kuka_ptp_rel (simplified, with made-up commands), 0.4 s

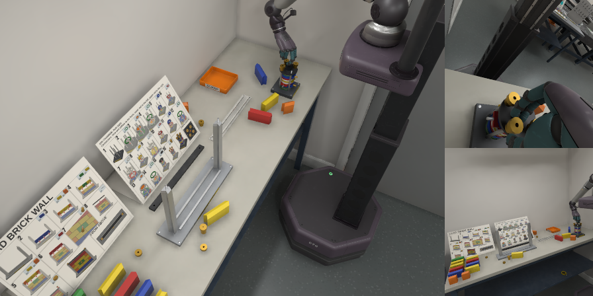R joints 43 83 38 77 141 -73 30, 432 -124 152, 0 0 -100, -91 43 0, 24, tips 15 27 124, 24 66 125, 6 68 126, -10 43 56, -22 42 51. Torso joints 979. Base. Camera -59 1315 1258, 33 -56 -76, -86 -51 0

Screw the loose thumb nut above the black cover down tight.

PTP_REL {A1 0.03, A2 -0.02, A3 0.01, A4 0.05, A5 -0.02, A6 0.02, A7 0.01}
GRIP(31.0)
SET_thumb({thumb_x -0.1, thumb_y -1.0, thumb_z 0.0})
SET_index({index_x 0.0, index_y 1.0, index_z 0.0})
SET_ring({ring_x 0.2, ring_y -0.4, ring_z 6.2})
SET_little({little_x -0.4, little_y -0.9, little_z 5.2})
